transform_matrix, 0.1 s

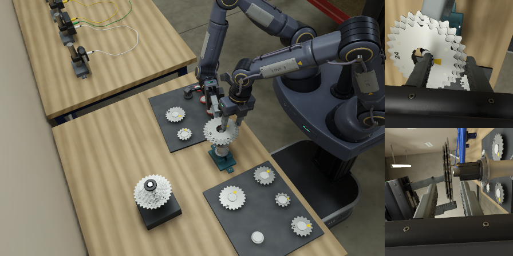R 483 -83 181, 29 96 0, 0 0 -100, 33. L 467 -11 189, 21 0 -98, -98 2 -21, 49. Base. Camera 844 631 1123, -21 -58 -78, -90 44 -8
right matrix: 0.957 -0.003 0.289 0.483 -0.289 0.003 0.957 -0.083 -0.004 -1.000 0.002 0.181; gripper: 0.033
left matrix: -0.017 -0.978 0.208 0.467 -1.000 0.017 -0.004 -0.011 0.000 -0.208 -0.978 0.189; gripper: 0.049
base: 0.000 0.000 0.000

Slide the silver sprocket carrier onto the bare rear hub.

right matrix: 0.957 -0.003 0.291 0.488 -0.291 0.001 0.957 -0.069 -0.004 -1.000 0.000 0.182
left matrix: -0.018 -0.977 0.211 0.467 -1.000 0.017 -0.004 -0.011 0.001 -0.211 -0.977 0.190; gripper: 0.039
